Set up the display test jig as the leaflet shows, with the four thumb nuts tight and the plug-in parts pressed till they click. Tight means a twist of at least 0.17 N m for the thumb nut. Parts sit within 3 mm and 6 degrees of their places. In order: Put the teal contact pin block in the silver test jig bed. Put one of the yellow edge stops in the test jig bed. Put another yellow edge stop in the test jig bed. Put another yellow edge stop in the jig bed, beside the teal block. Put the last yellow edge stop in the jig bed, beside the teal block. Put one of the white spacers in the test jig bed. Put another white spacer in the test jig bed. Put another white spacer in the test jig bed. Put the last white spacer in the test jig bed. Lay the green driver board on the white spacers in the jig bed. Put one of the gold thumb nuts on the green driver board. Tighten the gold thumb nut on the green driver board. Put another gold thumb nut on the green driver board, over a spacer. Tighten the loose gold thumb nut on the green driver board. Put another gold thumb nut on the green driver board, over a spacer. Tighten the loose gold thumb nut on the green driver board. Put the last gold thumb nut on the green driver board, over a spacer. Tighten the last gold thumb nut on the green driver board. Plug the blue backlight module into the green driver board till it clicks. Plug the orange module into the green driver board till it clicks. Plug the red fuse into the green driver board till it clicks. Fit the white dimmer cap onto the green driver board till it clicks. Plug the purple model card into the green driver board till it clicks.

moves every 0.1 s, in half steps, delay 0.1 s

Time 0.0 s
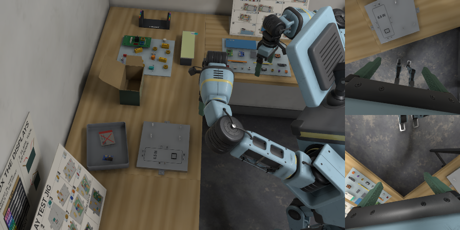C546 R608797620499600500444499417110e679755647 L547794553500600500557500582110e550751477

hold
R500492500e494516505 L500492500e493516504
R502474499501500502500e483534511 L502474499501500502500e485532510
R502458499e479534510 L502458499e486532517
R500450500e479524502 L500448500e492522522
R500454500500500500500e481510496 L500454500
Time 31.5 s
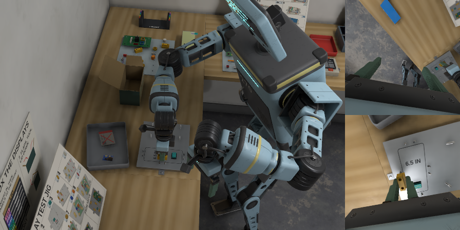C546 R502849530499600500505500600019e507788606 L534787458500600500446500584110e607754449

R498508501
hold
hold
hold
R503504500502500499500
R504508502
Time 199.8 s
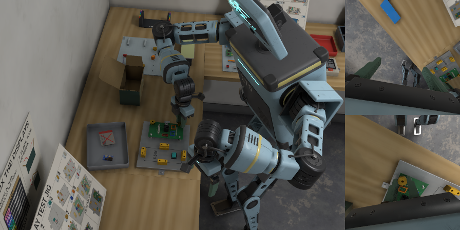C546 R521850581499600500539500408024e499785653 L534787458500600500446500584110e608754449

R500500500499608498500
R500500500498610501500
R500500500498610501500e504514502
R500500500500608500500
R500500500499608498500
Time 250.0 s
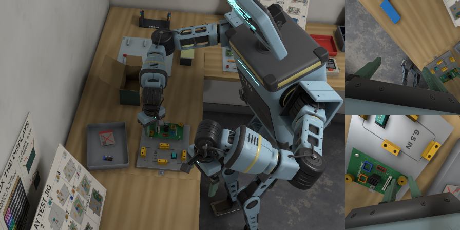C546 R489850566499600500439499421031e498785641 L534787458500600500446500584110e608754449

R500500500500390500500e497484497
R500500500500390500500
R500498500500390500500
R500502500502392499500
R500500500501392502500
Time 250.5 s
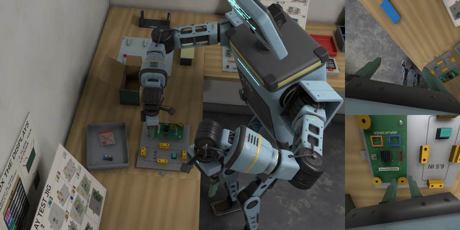C546 R489850566500600500535500406031e498782641 L534787458500600500446500584110e608754449

R500500500501390502500
R500498500500392500500
R500500500502408499500
R500500500500430500500
R500500500500460500500
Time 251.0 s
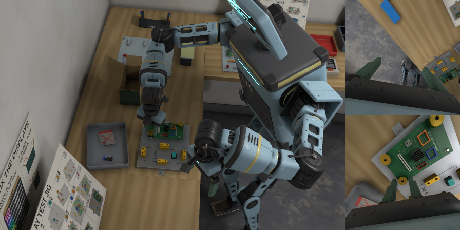C546 R489850566499600500594500467031e498781641 L534787458500600500446500584110e608754449

R500500500
hold
hold
R500500500500528500470
R500500500500558500500
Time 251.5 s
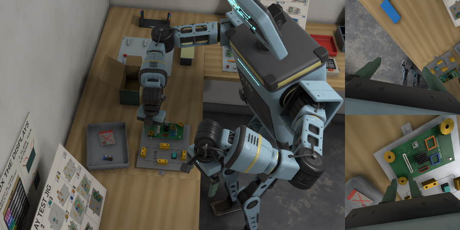C546 R489850566499600500594500465030e498781641 L534787458500600500446500584110e608753449

R500500500500582500500
R500500500500600500500
R500500500500608500500e500502500
R500500500500610500500
R500500500498610501500
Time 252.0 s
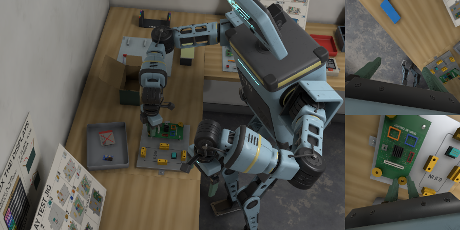C546 R489850566500600500531500405023e498782641 L534787458500600500446500584110e608754449

R500500500498608501500
R502500499500610500500
R502500499500610500500
R500500497499608498500
R500500497497610500500e501504502
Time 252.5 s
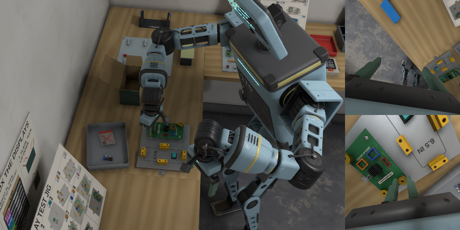C546 R489850566499600500436500423023e498785641 L534786458500600500446500584110e608754449

R500500497498610501500
R500500497498610501500
R500500497498610501500
R500500497498610501500
R500500497498608501500
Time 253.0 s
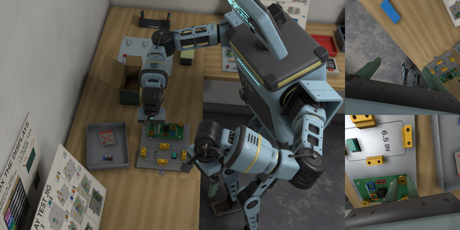C546 R489850566500600500400500504023e499787641 L534787458500600500446500584110e608753449

R499500496498608501500
R497500497498610501500
R497500497498610501500e500508500
R497500497498610501500
R497500497498610501500
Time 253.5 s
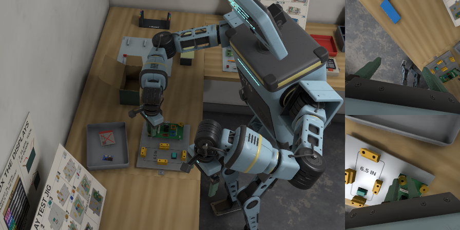C546 R489850566500600500459500591023e500791642 L534787458500600500446500584110e608754449

R497500497498610501500
R499500498498610501500
R499500498498610501500
R499500498500608500500
R499500498500608500500e504510499
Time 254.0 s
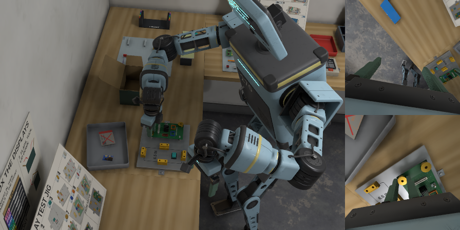C546 R489850566500600500556500583023e501795642 L534786458500600500446500584110e608754449

R499500498500606500500
R497500500500592500500
R497500500500566500510
R499500498500514500508
R500500500500460500500
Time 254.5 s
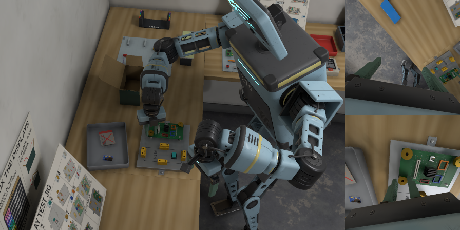C546 R489850566499600500595501533031e502797641 L534787458500600500446500584110e608754449

R500500500500420500500
R501500502500400500500
R500500500500392500500
R500500500500390500500
R500500500500390500500
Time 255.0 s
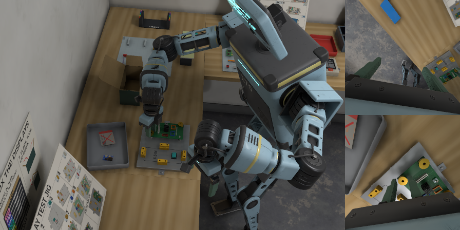C546 R489850566500600500535500594031e501794641 L534787458500600500446500584110e608754449

R500500500500390500500
R500498500500390500500
R500500500500392500500
R500500500500392500500e496480501
R498500501500390500500
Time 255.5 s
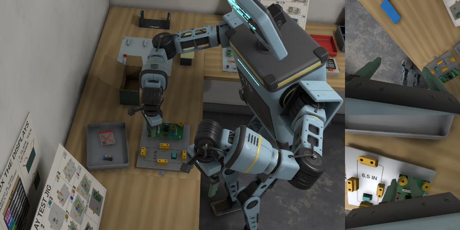C546 R489850566500600500439500579031e499790641 L534787458500600500446500584110e608754449

R500500500500390500500
R500502500500392500500
R500498500500390500500
R500500500500390500500
R500500500500390500500
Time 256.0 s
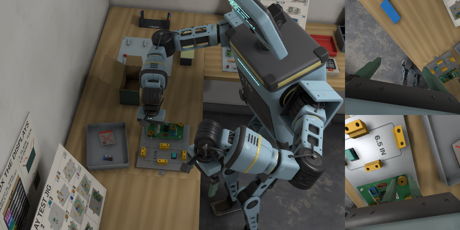C546 R489850566499600500401499490031e499787641 L534787458500600500446500584110e608753449

R500500500500392500500
R500500500500392500500
R500500500500390500500
R500500500500390500500
R500500500500390500500
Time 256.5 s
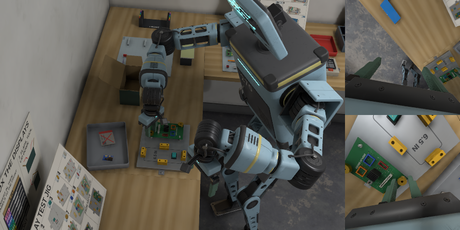C546 R489850566499600500447499415031e498785641 L534787458500600500446500584110e608753449

R500498500500392500500
R500498500500392500500
R500500500501390502500
R500502500501390502500
R500500500502390499500
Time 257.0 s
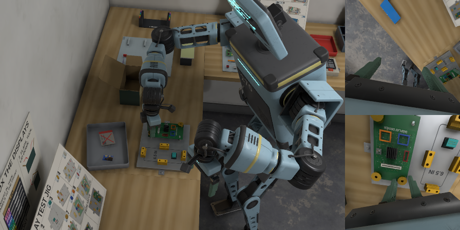C546 R489850566499600499553500415031e498783641 L534787458500600500446500584110e608753449

R500498500502394499500e497486497
R500500500500408500500
R500500500500428500500
R500500500500460500500
R500500500
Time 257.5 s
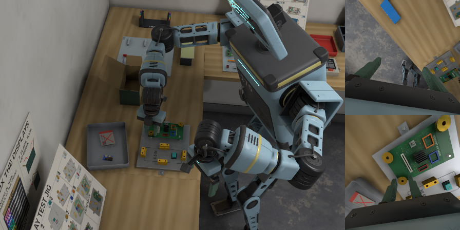C546 R489850566499600500596500470031e498781641 L534787458500600500446500584110e608754449

hold
hold
R500500500500528500470
R500500500500556500500
R500500500500582500500
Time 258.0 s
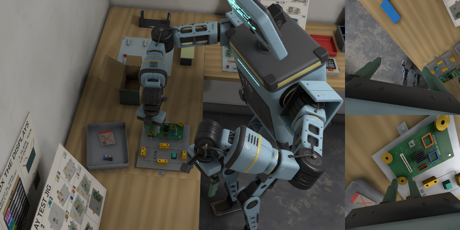C546 R489850566499600500589500454023e498781641 L534787458500600500446500584110e608754449

R500500500500600500500
R500500500500608500500
R500500500500610500500
R500500500500610500500e500502500
R502500499500610500500
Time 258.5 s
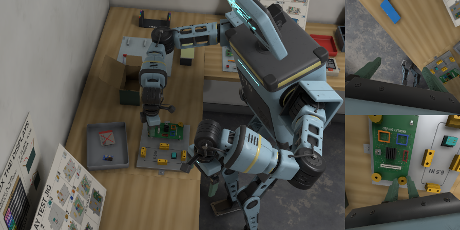C546 R489850566499600500512500401023e498783641 L534787458500600500446500584110e608754449

R502500499500610500500
R502500499498608501500
R502500499498608501500
R500500497498610501500
R500500497497610500500
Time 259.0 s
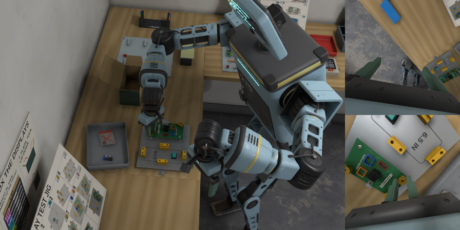C546 R489850566499600500422500437023e498785641 L534786458500600500446500584110e608754449

R500500497497610500500
R500500497498610501500e501504502
R500500497498608501500
R499500496498608501500
R499500496498610501500
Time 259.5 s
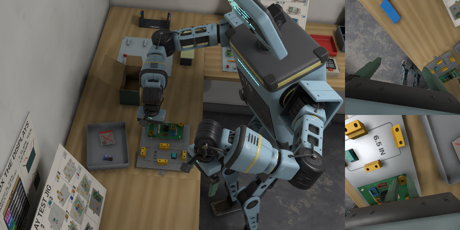C546 R489850566500600500405500533023e499788642 L534786458500600500446500584110e608754449

R497500497498610501500
R497500497498610501500
R497500497498610501500
R497500497498610501500
R497500497498608501500e503508500
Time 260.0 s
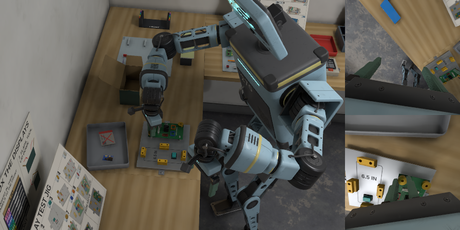C546 R489850566500600500478500598023e500792642 L534786458500600500446500584110e608754449

R497500497498608501500
R497500497498610501500
R497500500498610501500
R497500500498610501500
R497500500500608500500
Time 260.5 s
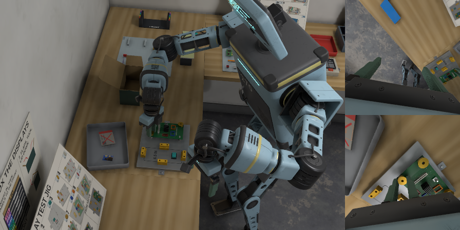C546 R489850566500600500571500570023e501795642 L534787458500600500446500584110e608754449

R497500500500592500500
R497500500500566500510
R497500500500516500508
R500500500500468500500e496488501
R502500499500432500500
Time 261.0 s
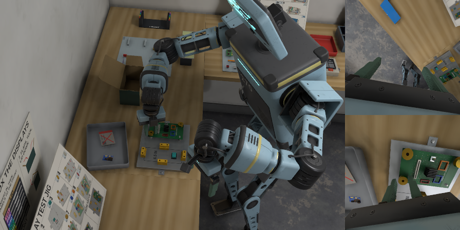C546 R489850566500600500591500541031e502797641 L534787458500600500446500584110e608754449

R500500500500412500500
R500500500500406500500
R500500500500406500500
R500500500500406500500
R501500502500406500500
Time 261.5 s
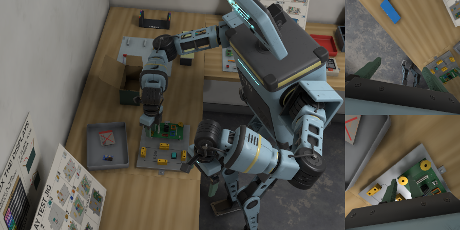C546 R489850566500600500530500595031e500793641 L534787458500600500446500584110e608754449

R500498500500404500500
R500500500500406500500
R500500500500406500500
R500500500500408500500
R500500500500420500500
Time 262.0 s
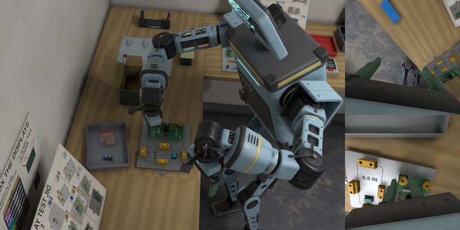C546 R489850566499600500447500585031e500790641 L534787458500600500446500584110e608754449

R500500500500438500500
R500500500500466500500
hold
hold
R500500500500512500470
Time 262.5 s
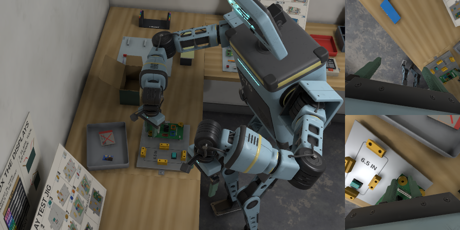C546 R489850566499600500425500566031e499790641 L534787458500600500446500584110e608754449

R500500500500526500500
R500500500500538500500
R500500500500546500500e498498501
R500500500498550501500
R500500500498550501500
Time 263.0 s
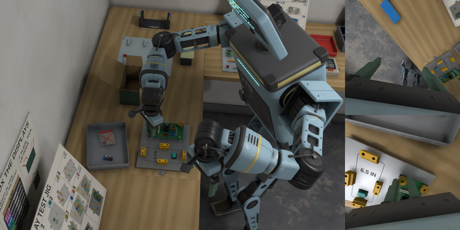C546 R489850566499600500452500588024e499790642 L534787458500600500446500584110e608754449

R502500499500552500500
R502500499499552498500
R502500499499552498500
R502500499499550498500
R502500499500538500500
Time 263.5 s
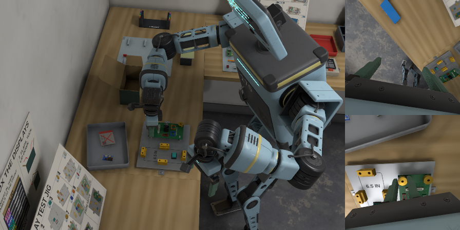C546 R489850566500600500496500600024e500792642 L534786458500600500446500584110e608754449

R500500500500484500500
hold
hold
hold
hold
R500500500500510500500
